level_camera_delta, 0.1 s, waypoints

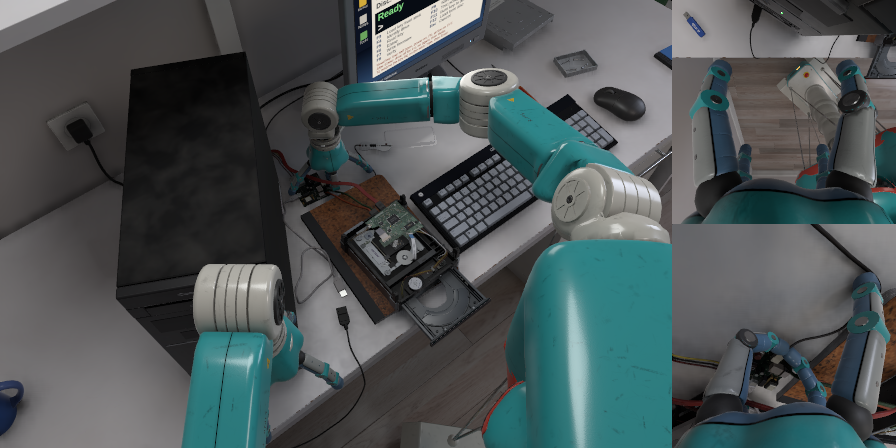R -74 933 699, 1 100 -3, 30 -3 -95, 0, tips 0 -2 111, 85 0 117, 0 7 111, -85 0 117. L -116 661 205, 0 100 0, 16 0 99, 126, tips 0 73 123, 73 0 123, 0 -73 123, -73 0 123. Camera 937, -6 84 53, 100 7 0

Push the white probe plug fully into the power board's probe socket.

R496501499499498501500t500503498i498500501m500497497r501500501 L499501500
